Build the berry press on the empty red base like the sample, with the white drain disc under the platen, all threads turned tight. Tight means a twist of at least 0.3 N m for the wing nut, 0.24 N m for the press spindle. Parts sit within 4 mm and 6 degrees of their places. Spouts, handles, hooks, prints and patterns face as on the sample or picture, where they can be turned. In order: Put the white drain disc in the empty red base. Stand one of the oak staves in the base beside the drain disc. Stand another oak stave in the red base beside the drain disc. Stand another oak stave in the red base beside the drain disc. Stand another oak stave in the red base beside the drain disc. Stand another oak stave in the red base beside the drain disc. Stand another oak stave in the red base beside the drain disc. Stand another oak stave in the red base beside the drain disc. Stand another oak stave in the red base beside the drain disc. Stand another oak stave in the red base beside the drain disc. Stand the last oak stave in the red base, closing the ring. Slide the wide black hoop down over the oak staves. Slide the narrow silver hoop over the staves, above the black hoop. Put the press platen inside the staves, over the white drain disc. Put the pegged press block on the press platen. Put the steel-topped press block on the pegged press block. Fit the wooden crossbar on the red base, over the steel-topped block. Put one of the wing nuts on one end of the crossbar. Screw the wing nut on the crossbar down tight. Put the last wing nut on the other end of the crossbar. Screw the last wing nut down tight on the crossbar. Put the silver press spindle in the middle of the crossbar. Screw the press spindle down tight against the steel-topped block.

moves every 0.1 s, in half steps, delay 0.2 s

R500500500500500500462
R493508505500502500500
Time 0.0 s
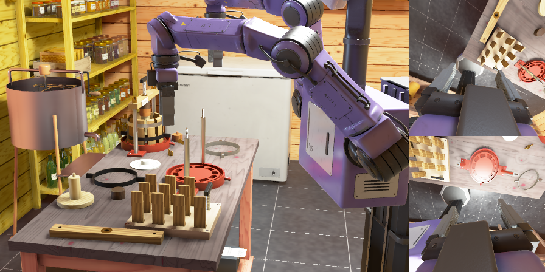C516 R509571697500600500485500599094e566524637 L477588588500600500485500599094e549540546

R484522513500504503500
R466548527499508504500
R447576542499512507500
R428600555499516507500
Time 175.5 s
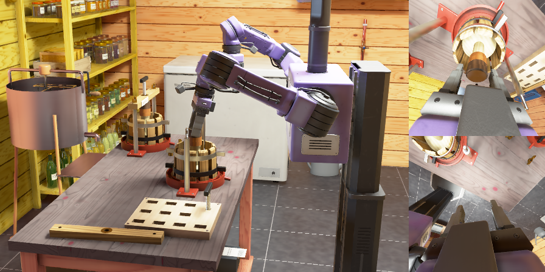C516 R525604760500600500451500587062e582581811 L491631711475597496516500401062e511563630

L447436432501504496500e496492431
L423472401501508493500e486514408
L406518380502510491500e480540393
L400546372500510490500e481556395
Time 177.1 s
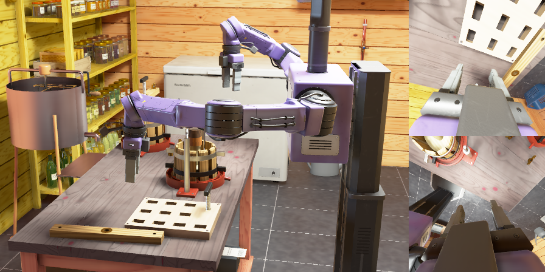C516 R525604760500600500451500587062e582581811 L445648638493600501497500400062e512586584

L460564348499510492500e511538483
L462566358498510493500e504538495
L470564387498508496500
L478558424
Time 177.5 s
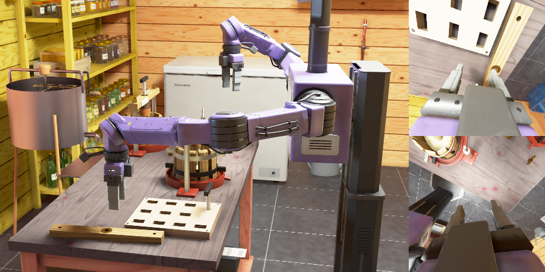C516 R525604759500600500451500587062e582581811 L438659612498600501491501400062e515592578

L488542460498504499500
R502500501 L494524485
hold
hold
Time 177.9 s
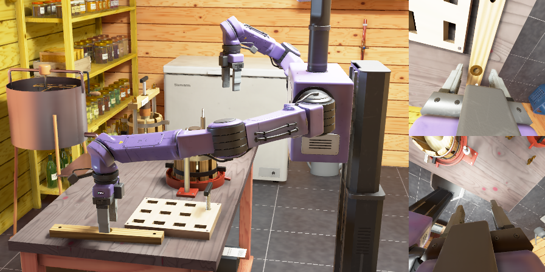C516 R525604759500600500451500587062e582581811 L434668599500600500487500401062e515597579

hold
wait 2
L499514502
L498528503
L498540503
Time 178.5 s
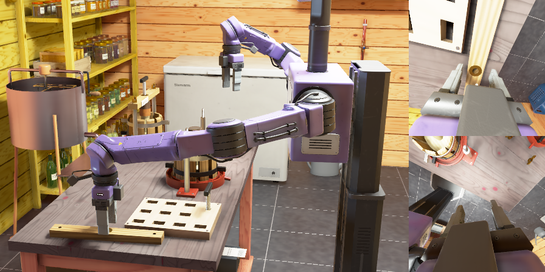C516 R525604760500600500451500587062e582581812 L434668599500600500487500401062e514598580

L495540503
L496528502
hold
hold
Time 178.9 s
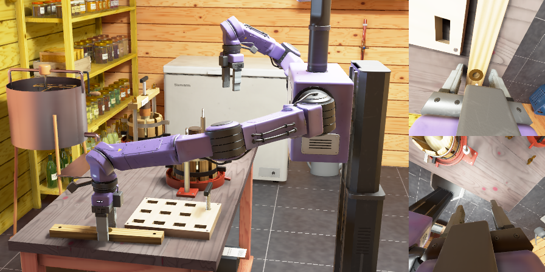C516 R525604760500600500451500587062e582581812 L433674600500600500487500401062e513600582

hold
L500500500502500501460
L500500500502500501460
L500500500500500500460
L500500500500500500490
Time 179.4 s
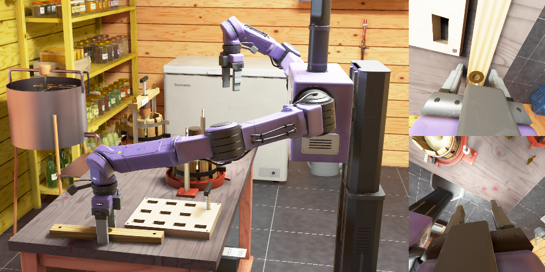C516 R525604760500600500451500587062e582581811 L433676600500600500487500401050e513601583

L500500500500500500490
L500500500500500500490
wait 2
L500478500
L502452501
L502410507500498500500e508468481
L507376513500494500500
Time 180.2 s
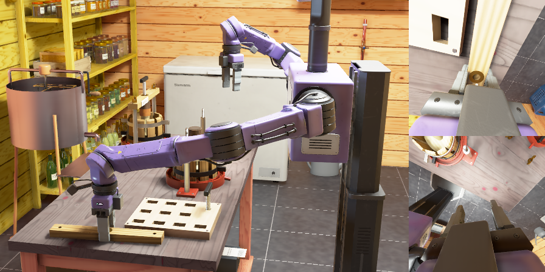C516 R525604760500600500451500587062e582581811 L433675600500600500487500401040e513601582

L515350527500488500500
L522336540500484500500
L532338559500478500500
L542346576501472498500e507430498
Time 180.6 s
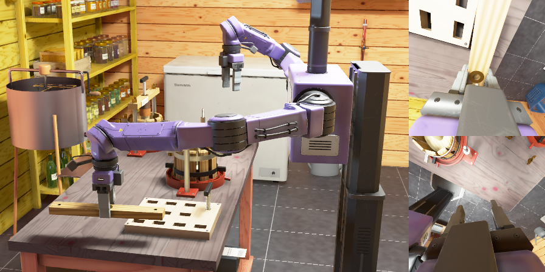C516 R525604759500600500451500587062e582581811 L434655602500600500491500400040e515594579

L551364597501464498500
L559380613501456498500
L566400626500450500500
L573416637500446500500
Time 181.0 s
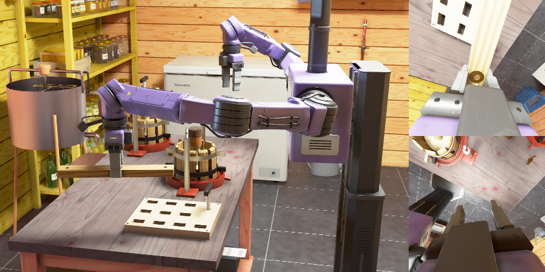C516 R525604759500600500451500587062e582581811 L442629617500600500511500401040e517579578

L578436646500444500500e495442539
L582452651500442497500
L582468654500442497500
L584476655501440498500
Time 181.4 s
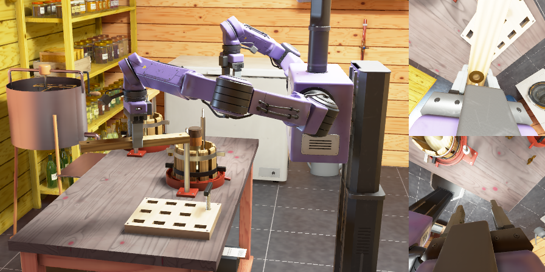C516 R525604760500600500451500587062e582581811 L453618636499600500537500407040e517571581

L584484655500440500500e492446578
L585488657500440500500e492450588
L585490657500440500500e496452599
L584490658500440500500e501452608
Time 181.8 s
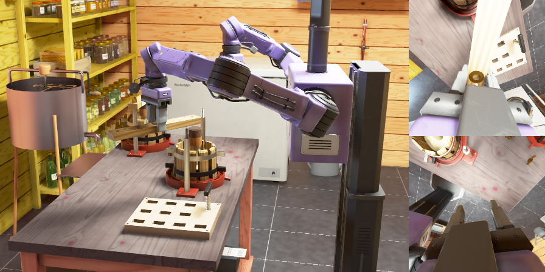C516 R525604760500600500451500587062e582581811 L466615661500600500566500425040e515562592

L582490657502438501500
L584490655503440500500
L580494650503442500500
L574502638503446500500e524478618
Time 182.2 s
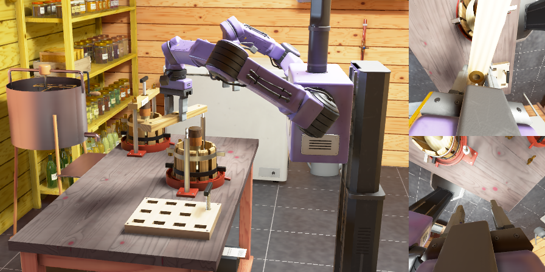C516 R525604760500600500451500587062e582581811 L479613687500600499587500451040e515554609

L556516606500460500500
L538526568500474500500
L517522534
L506512512503494500500
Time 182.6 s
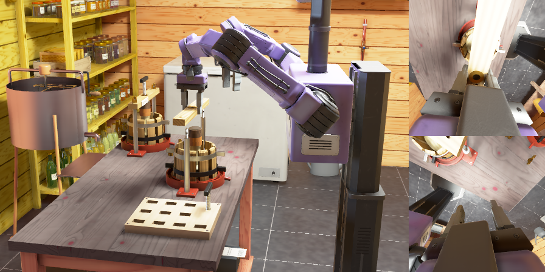C516 R525604760500600500451500587062e582581811 L491615709500600499598500479040e519549631

hold
hold
hold
hold
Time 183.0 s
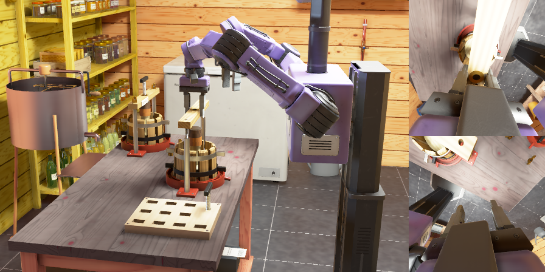C516 R525604760500600500451500587062e582581811 L492617710500600500598500482040e519550632

hold
L501500498
hold
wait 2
L503500502
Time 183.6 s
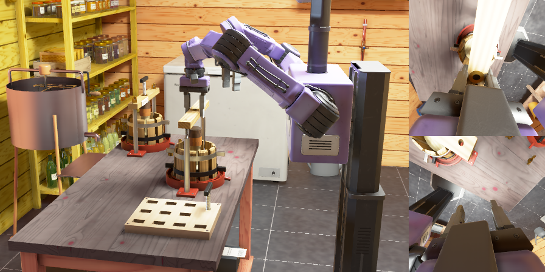C516 R525604760500600500451500587062e582581811 L492617710500600500598500482040e519550632

L503504505
L505508504
L503510502
L500508500
hold
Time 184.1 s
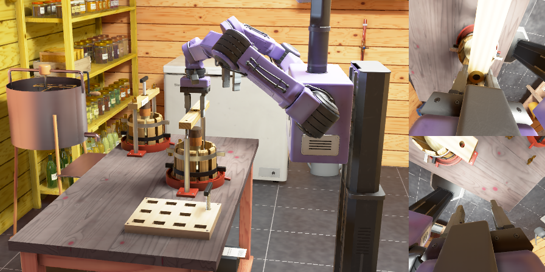C516 R525604760500600500451500587062e582581811 L492618711500600500598500482040e519550632

hold
hold
hold
L501512498
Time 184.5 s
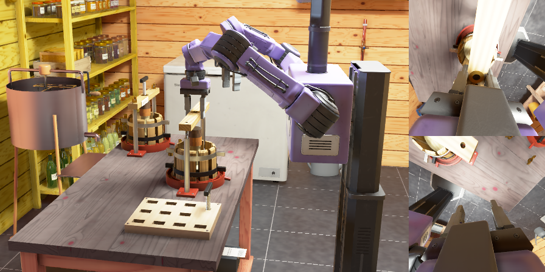C516 R525604760500600500451500587062e582581811 L492619711500600500598500482040e519550632

L501524498
L501536498
L500536500
L500528500
L501520498
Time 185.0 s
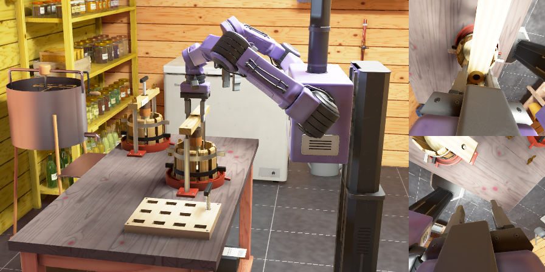C516 R525604760500600500451500587062e582581811 L492623711500600500598500482040e518551632

L501510498
hold
hold
L500498500
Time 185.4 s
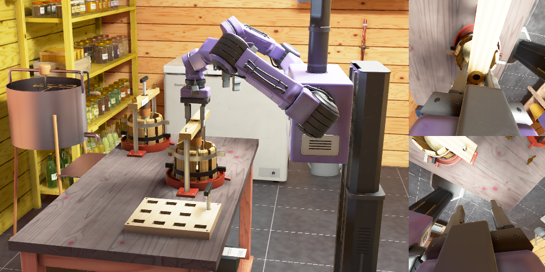C516 R525604760500600500451500587062e582581811 L493626711500600500598500482040e518553633

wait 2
R491510511500504500468 L500500500500500500516
R480526525500508500500 L500496500
R459550549500516500500 L500478500
R443570569500522500500 L501454496e507486491
R427588585500528500500 L505418474e513468467
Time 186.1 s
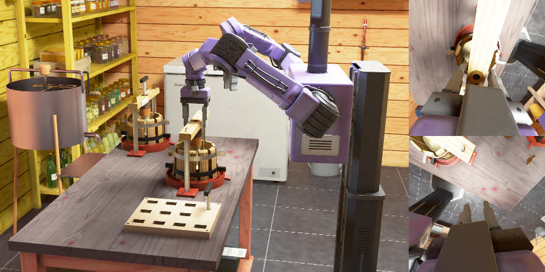C516 R524605761500600500453500588030e583582812 L493626711500600500598500482056e518553633

R420596595500532500500 L509396443e521454438
R417600598502532501500 L515396400e528446400
R416602599500534503500 L521410364e535452369
R416604599500534503500 L527432337e540464346
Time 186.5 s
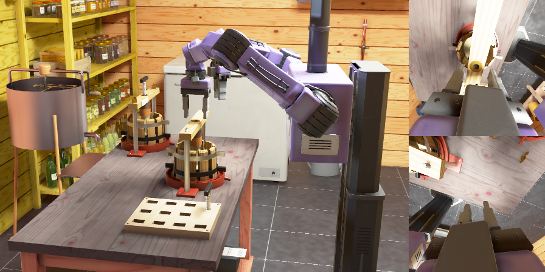C516 R513618773501600500465501594030e583586812 L493616708500600500598500482056e520549629

R415604601500534503500 L528446326e549478338
R414604603503534502500 L528456323e558492339
R414604603503532502500 L528458323e567506344
R414604603503534502500 L529458324e575520350
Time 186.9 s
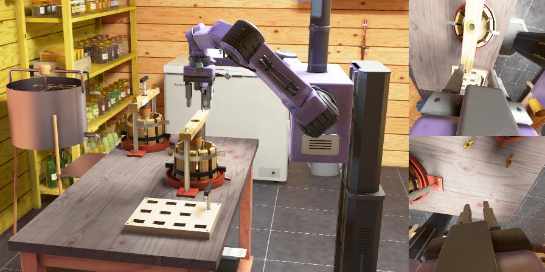C516 R500635789501600499484501599030e580587812 L496603685499600501598501482056e526542605

R415602601502532501500 L529458324e580534357
R420600595500532503500 L528464329e583546369
R429596584502528504500 L527472340e579554387
R447584560502520504500 L521488374e561554413
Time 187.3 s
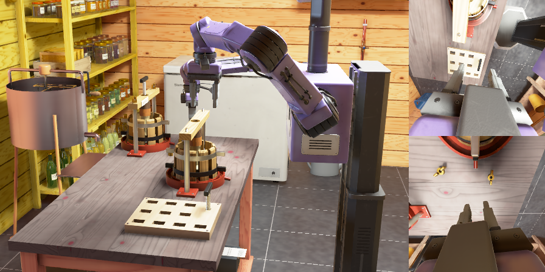C516 R486652806501600499502501600030e569586810 L501596656499600501598501482056e537544580

R467566535502512504500 L517504411e536550439
R485540516 L508510451e513534467
hold
hold
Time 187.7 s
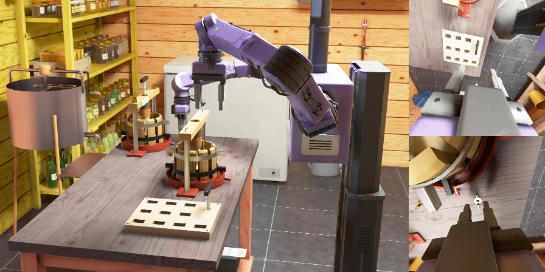C516 R477666817501600500515500599030e556589805 L504593634499600501598501482056e548553563

L501502498
hold
hold
hold
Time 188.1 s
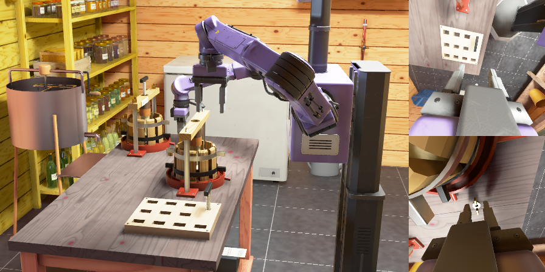C516 R476669818500600500516500599030e556590805 L505594631500600500598500482056e548555561

hold
hold
R500500500
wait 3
R505508497501502498500
R511516496501504498500
R512524494
R507526498
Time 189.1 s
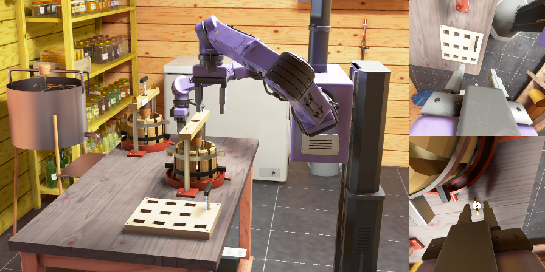C516 R476669818500600500516500599030e556590805 L505594631500600500598500482056e548555561

R503520500
R500512500
hold
hold
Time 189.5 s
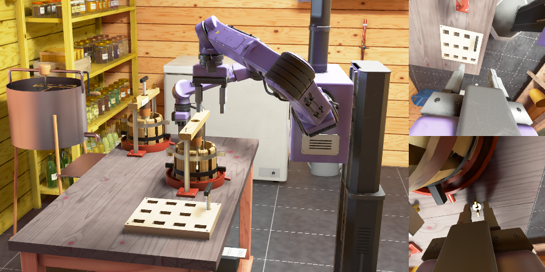C516 R477673818500600500518499598030e556591805 L505594631500600500598500482056e548555561

hold
R500500500500502500470
hold
hold
hold
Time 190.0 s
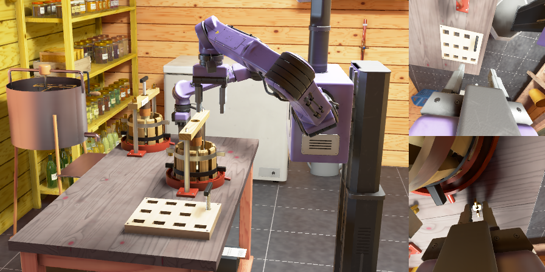C516 R477673818500600500518499598006e556591805 L505594631500600500598500482056e548555561

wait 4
R501480498
R500456497500498500500
R502416491500494500500
R504384485500488500500
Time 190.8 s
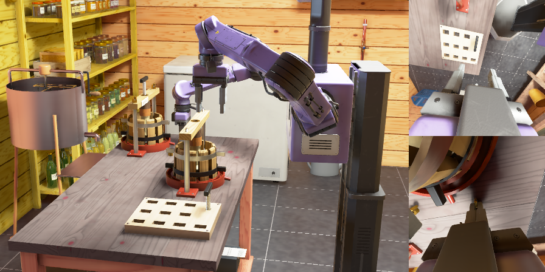C516 R478673818500600500519499598005e556591805 L505594631500600500598500482056e548555561

R510360472500478500500e536468513
R513350454498468499500
R519352434498452499500
R523360416498438499500
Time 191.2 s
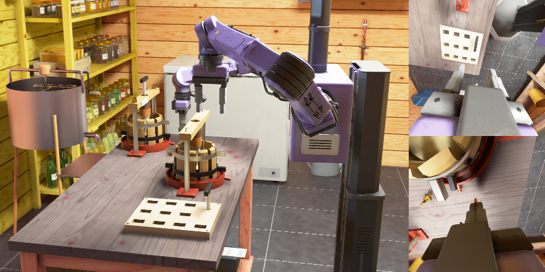C516 R478657816500600501513499599005e560586807 L505594631500600500598500482056e548555561

R529376396501422498500
R533392378501410498500
R537412363501400498500
R540426353500392497500e498484496
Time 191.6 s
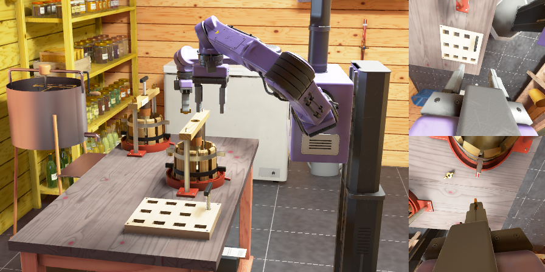C516 R481634803499600500482500598005e565581808 L505594631500600500598500482056e548555561

R542440347498386499500
R543450343498384499500
R543456343498382499500
R543458343498384499500
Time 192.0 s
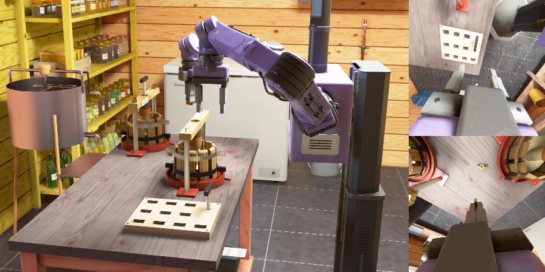C516 R487621781499600501431499573005e566578808 L505594631500600500598500482056e548555561

R542464347500388497500e453474473
R539474360500396497500
R532494392498420499500
R520512429498446499500
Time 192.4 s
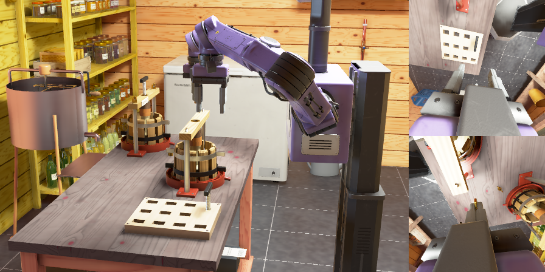C516 R494614756499600501401499517005e561573804 L505594631500600500598500482056e548555561

R510518465
hold
hold
hold
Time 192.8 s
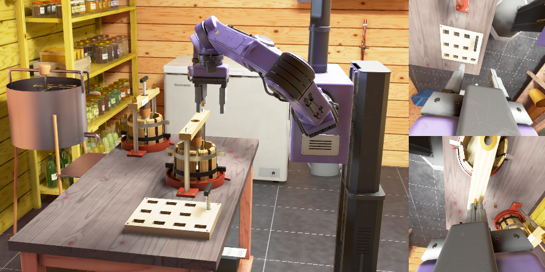C516 R498614741500600501402500480005e555572801 L505594631500600500598500482056e548555561

R501500498
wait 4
R502500501
R502500507
R504502511
R504502514
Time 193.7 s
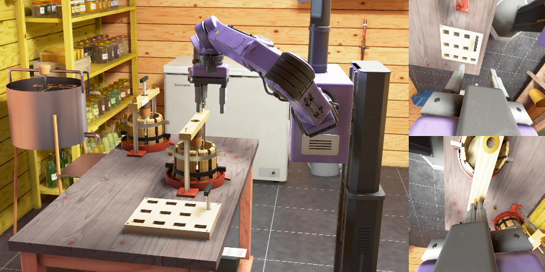C516 R498614741500600500402500479005e555572801 L505594631500600500598500482056e548556561

R504502514
R504504511
R502506507
R502510504
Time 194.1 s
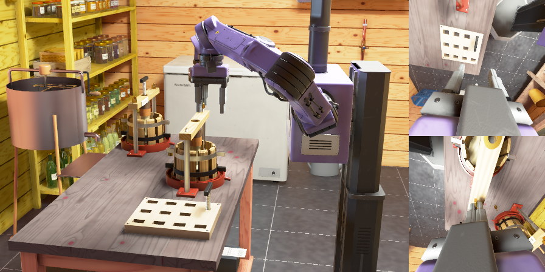C516 R498615743500600500402500479005e556573802 L505594631500600500598500482056e548556561

R502512501
R500514500
R500512500
hold
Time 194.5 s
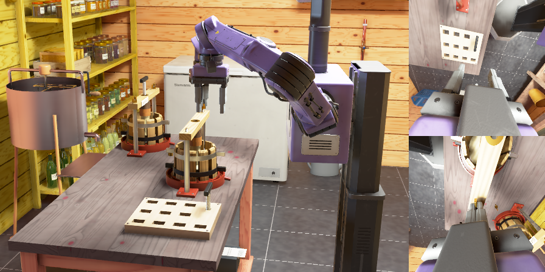C516 R499616744500600500402500479005e557574803 L505594631500600500598500482056e548556561

hold
R500502500500544500500
R500502500500590500500e504488498
R500502500500628500500
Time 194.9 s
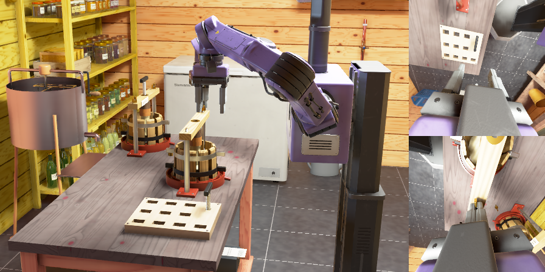C516 R499618744500600500402500479005e557574803 L505594631500600500598500482056e548555561

R500502500500642500500
R503502500500644500500e509472495
R503502500500638500537
R503502500500598500500
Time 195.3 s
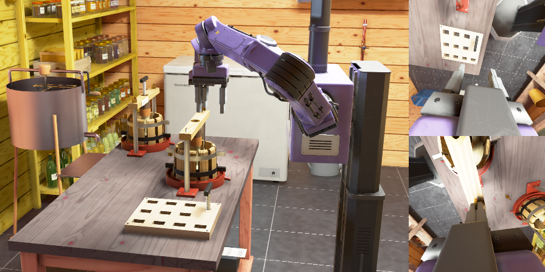C516 R499618744500600500406500535005e558571802 L505594631500600500598500482056e548556561

R502502501500556500500
R500500500
R496500499500504500500
R472500493500492500500
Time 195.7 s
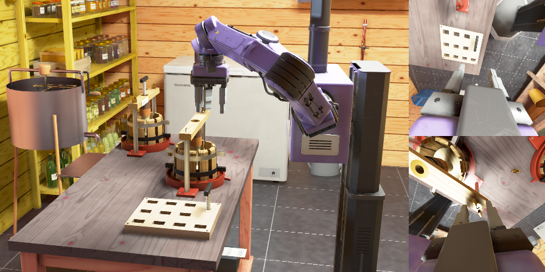C516 R499618744500600500445500583042e559567802 L505594631500600500598500482056e548555561

R449500490500484500500e461498479
R436500498500480500500e455502477
R440500511500478500500
R460500532500478500500
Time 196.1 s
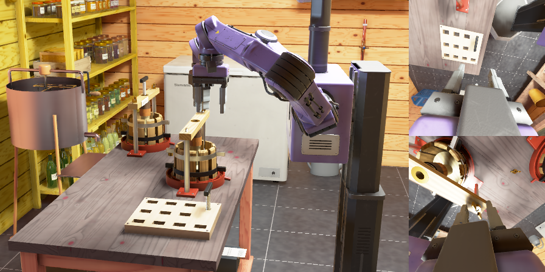C516 R494618743500600500443500582042e555567799 L505594631500600500598500482056e548555561

R484500549499476502500
R512500558499476502500
R535500559499478502500
R551500545502478501500
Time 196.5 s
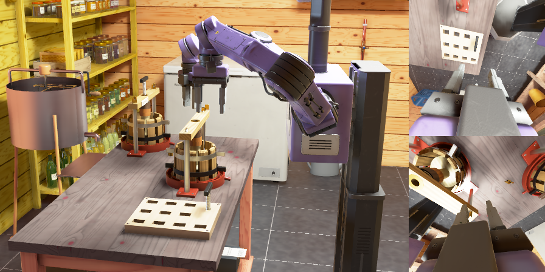C516 R488618747500600500433500574043e555569800 L505594631500600500598500482056e549555561

R559500526500478500500
R554500499501476498500
R542500472501478498500
R521500448501476498500e483496492
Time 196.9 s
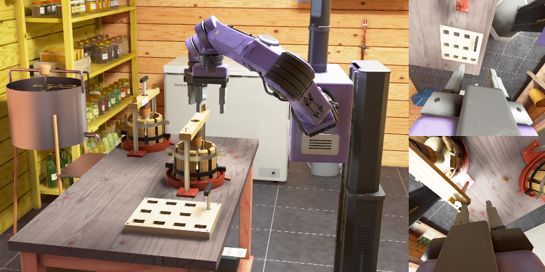C516 R495618754500600500425500566042e562572804 L505594631500600500598500482056e548555561

R499500433500478500500
R476500427500478500500
R458500434500478500500
R446502449500478500500
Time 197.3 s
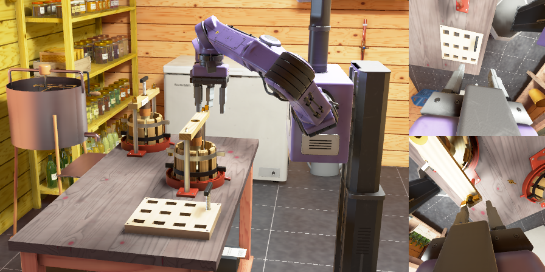C516 R499618748500600500417500556042e561572804 L505594631500600500598500482056e548555561

R441502474500478500500
R449500506499478502500
R461500533499478502500
R482500555499478502500
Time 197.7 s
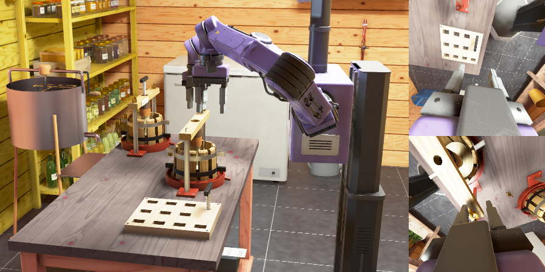C516 R491618739500600501410500544043e550569797 L505594631500600500598500482056e549555561

R501502567500478500500e530528529
R523500564500476500500
R538500555500476500500
R548500530500476500500
